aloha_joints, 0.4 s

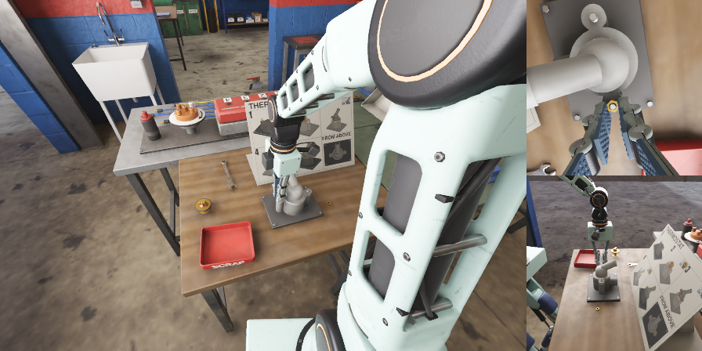R joints -2 13 10 118 -3 49 85, 422 77 958, 0 0 -100, -95 -33 0, 12. Torso joints 320. Base. Camera 2 133 1459, 71 -1 -71, -2 -100 0
[-0.032, 0.218, 0.182, 2.062, -0.054, 0.863, 1.483, 0.09, 0.320, 0.000, 0.000, 0.000]

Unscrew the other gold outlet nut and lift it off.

[0.121, 0.220, 0.345, 2.074, -0.098, 0.868, 0.635, 0.00, 0.320, 0.000, 0.000, 0.000]
